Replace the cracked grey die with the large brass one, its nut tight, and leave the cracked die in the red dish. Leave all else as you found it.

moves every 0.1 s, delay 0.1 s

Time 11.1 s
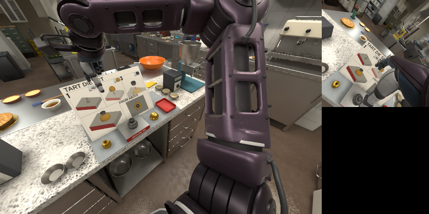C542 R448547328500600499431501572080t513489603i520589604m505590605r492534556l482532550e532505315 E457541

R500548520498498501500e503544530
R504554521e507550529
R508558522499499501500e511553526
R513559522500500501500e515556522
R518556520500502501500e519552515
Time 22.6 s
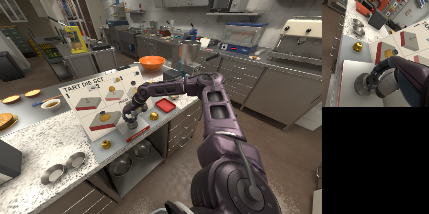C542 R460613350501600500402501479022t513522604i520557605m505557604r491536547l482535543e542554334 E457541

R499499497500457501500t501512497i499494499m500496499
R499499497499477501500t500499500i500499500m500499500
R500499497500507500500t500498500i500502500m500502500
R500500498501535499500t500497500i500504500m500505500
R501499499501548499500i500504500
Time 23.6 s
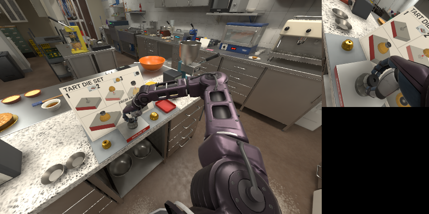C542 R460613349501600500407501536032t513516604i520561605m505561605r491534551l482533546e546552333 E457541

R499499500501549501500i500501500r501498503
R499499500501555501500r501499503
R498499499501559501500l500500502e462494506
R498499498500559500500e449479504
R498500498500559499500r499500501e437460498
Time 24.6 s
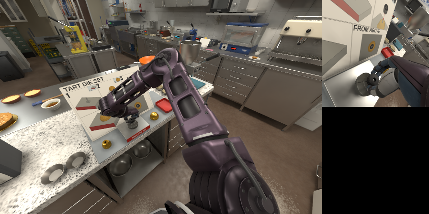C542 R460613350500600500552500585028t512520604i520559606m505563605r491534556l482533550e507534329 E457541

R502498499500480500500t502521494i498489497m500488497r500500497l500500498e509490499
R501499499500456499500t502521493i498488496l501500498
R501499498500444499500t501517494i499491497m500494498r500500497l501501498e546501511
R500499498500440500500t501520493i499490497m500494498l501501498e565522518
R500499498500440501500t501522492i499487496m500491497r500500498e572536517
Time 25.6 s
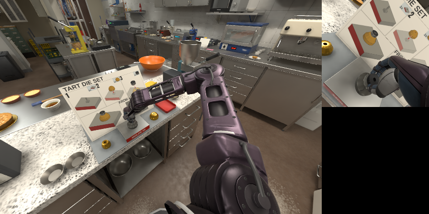C542 R460613349501600499419502558021t512523604i521557605m505558604r492533550l482534545e541545333 E457541

R499498499500459501500t503528489i497484495m500486496e507510500
R499499500500460501500t502526490i498485495m501488496r500501499e504523502
R499499500500460501500t502523492i498488496m501490496r500501499e500530503
R499499499500457500500t501517495i499491498m500493498r500501499
R499499499500450500500t500513496i499493498m500495498r500501499
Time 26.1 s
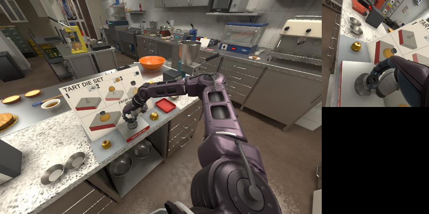C542 R460613350501600500401501486022t512522604i520556605m505557605r492535548l482535543e543555334 E457541

R499498498500451501500t500509498i499495499m500497499
R499499498500468501500t500502500i500499500m500499500
Rt500499500i500501500m500501500r500499501
Ri500502500m500502500
hold
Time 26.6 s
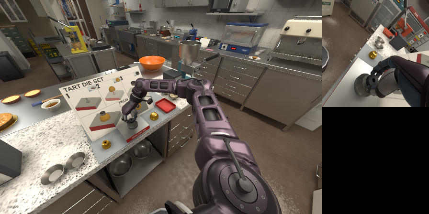C542 R460613349500600500418500443026t513519605i520557606m505558605r492535548l482535543e536559335 E457541

hold
Rm500498500
R500499499500501500500t499499499i500503500m500501500
R500499499500516500500t499497499i500504499m500503500r500500503l500500502
R500499499500537499500t499497500i500503500l500499503
R501499498500549499500l501498505
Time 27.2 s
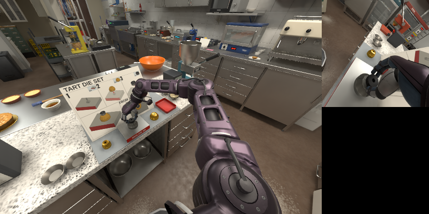C542 R460613350501600500407501463032t512517604i520562605m505561605r492535550l482534545e540558334 E457541

R500499498501548500500t500500501r500500502e521482495
R500499498501545501500l500500502
R499499498500544501500r500500502l500500502
R499500498500543501500e504499499
R499500499500546500500r500500502
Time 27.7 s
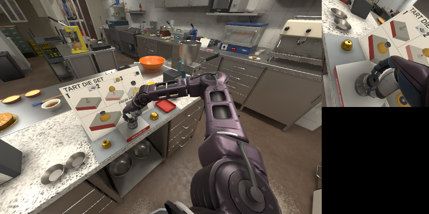C542 R460613349501600500408501538033t512516605i520562606m505562605r492535553l482533549e546551333 E457541

R499499500500551500500l500500501
R499498500501556501500
R498499499501559501500r500499501e461493506
R498500498501560500500e446475503
R499500499500559499500e435458496
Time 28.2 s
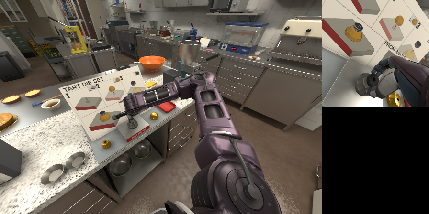C542 R460613349499600499465500594033t512517605i520562606m505562605r492534555l482533550e537553334 E457541

R500500500500559498500t500506500i500494500m500496501e430452487
R501498500501559498500m500500501e430456479
R501497500501552499500t500502500i499498500m500499500e441468478
R500497499501532499500t501509497i499496498m500496498r500500499l500500499e464482484
R501497499500505499500t502521493i498490497m500490496r500500498l501500498
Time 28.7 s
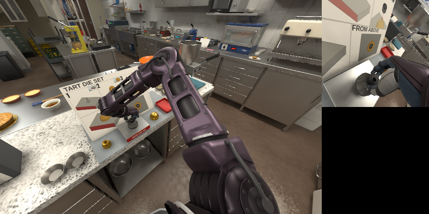C542 R461613350500600500556500583026t512521605i520559606m505560605r492534555l482533550e504532327 E457541

R501499499500474499500t503527489i498486495m500487495r500500497e512490500
R501498499500453500500i498486496l501500498
R501498498500443500500t503528488i498485495r500500498l501500498e551504513
R500499499499441500500r500500498l500500498e566525518
R500499499500439500500m499488495r500500498l500500498e573538516
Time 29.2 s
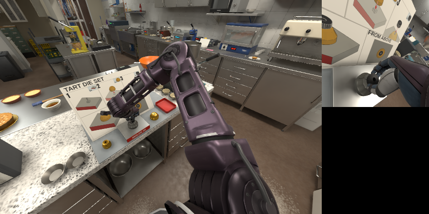C542 R460613350501600499490501599022t513523604i520558605m505558604r492534551l483533547e520533331 E457541

R500498499500440501500t502526489r500500498l500500498e569543509
R500498499500440501500e560538502
R500498499500443501500i498486496m501489496r500501498l500501498
R500498499501449501500
R499498499501456501500
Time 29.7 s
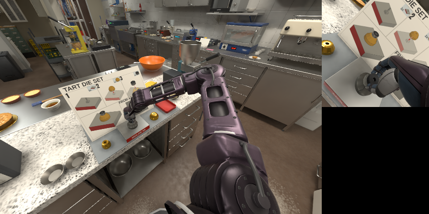C542 R460613349501600500413501549022t513524604i519558605m505558604r492534548l482534544e543546332 E457541

R499498499500460501500t501525490m500489496r499501499l500501499e507512500
R498498500500460501500e503523502
R499498499500459500500e499531503
R499498499500456500500t500524490i499487496m500490496r500501499
R498498499500449500500t500523491
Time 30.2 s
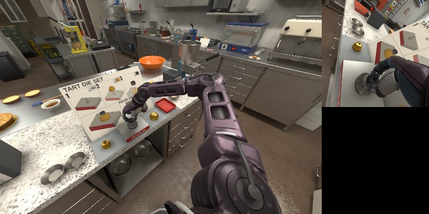C542 R460613350501600500402501482022t513523604i520558605m505558604r491535547l482535543e543555333 E457541

R498498498500454501500t500513496i499493498m500495498
R498498498500473501500t500501500i499500500m500499500r500499500
R499498498500501500500t500499500i499503500m500502500
R500498498500530499500t500498499i500505500m500505500
R501499498501546499500t499499499i500504500
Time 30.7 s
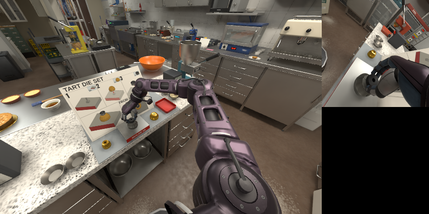C542 R460613350500600500413500451027t514519604i519559605m505558604r492535547l482535543e537559334 E457541

R501499498501549500500i500501500m500501500
R500499498500545501500t500497500r500500501l500500501e514481496
R499500498500544501500m500500501r500500503l500500502
R499500498500544500500t500498501r500501504l500499502e503493499
R499500498500545500500i500501501r500499505l501498505
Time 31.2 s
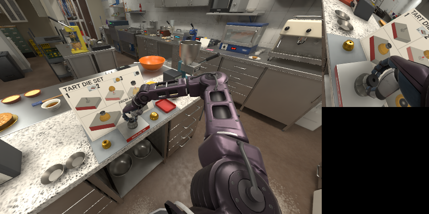C542 R460613349501600500406501534032t513516604i519561605m505561605r492535550l482534545e546551333 E457541

R500499500500549500500i500501500r500500503
R499499500501555501500r500500503l500500503
R498499499501558500500r500500502l500500502e464495506
R498499498501559500500e450480504
R498500499500559499500e441464499
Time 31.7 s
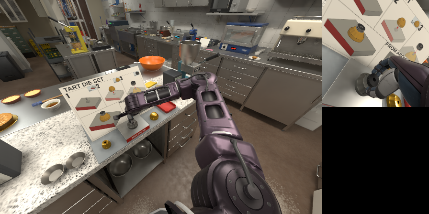C542 R460613349500600499469501595033t513516605i519562605m505562605r492534554l482533549e533550335 E457541

R500500500501559499500t500505500i501496500m501495500r500499501e432452490
R501498500501559499500e429452481
R501497500501556499500t500505500i500496500m501500500r500500501e435463477
R500497499501539499500t499500500i500501500m500499499e456478481
R500497499500519499500t501511497i499495499m499493498r500500499l500500499
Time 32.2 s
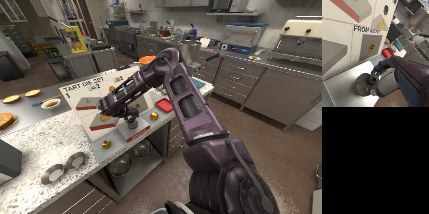C542 R460613350499600500555500584027t512520605i520559605m506560605r492534556l482533550e504532327 E457541

R501498499t503523492i498489497m499487496r500500497l500500498
Rt504531487i498484495m499484493l501500498e497497498
Ri498486496m499486494r500500497l501500498
Rt503531487i498485496m499485494l501501498
Rr500500498
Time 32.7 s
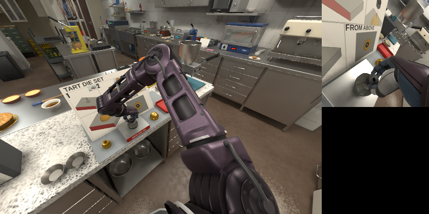C542 R460613350500600500559500581022t513523604i520558605m505557605r492534552l483533547e502531326 E457541

R501499499500488500500t503529488m500486495r500500498l500500498
R501499499500467500500t503527489i499487496m500487495r500500498l500500498
R501499498500449500500t502523492i499489497m501489496r500500498
R500499498500441500500t500520493i499491497m501491497r500501498l500501498e555510515
R500499498500440500500t499518495i499492498m501493498e567528518
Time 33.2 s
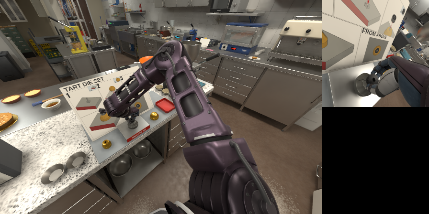C542 R461613350500600500515500599022t514522604i520557605m505557605r492534549l482533545e510529328 E457541

R499499498499441501500t499516495i499492498e572540515
R499499498500441501500i499492498r499501499l500501499e566542507
R500499498500441501500t499515495i499493498e553535501
R500499499500445500500
R500499499500452500500t500519494i498491497m500490496r500501499
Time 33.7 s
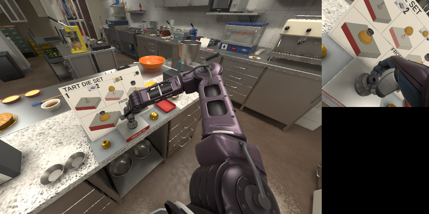C542 R460613349501600500419501559023t513522604i520558605m505558606r491535548l482535543e542546333 E457541

R499499499500458501500t501524492i498488497m499487495
R499499499500461501500t502528489i498486496m499486494e505510500
R499499499500460501500t503530488m500485494e503525502
R499499499500459500500t502528489m500487495
R500499499500454500500t502526490i499489497m500488496
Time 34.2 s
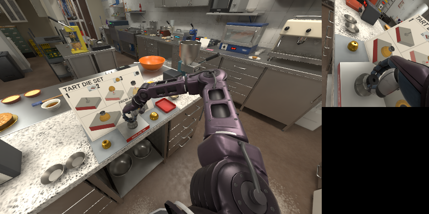C542 R460612350501600500400501502022t512522604i520557605m505557605r491536547l482535543e544549333 E457541

R499499498500447500500t501523492i499490497m500490496
R499499498499456501500t500511497i499495499m500495498
Rt499500500i499500500m500499500
R499499498500507500500t500498500i499502500m500502500
R500499498501534499500t499497500i500504500m500504500
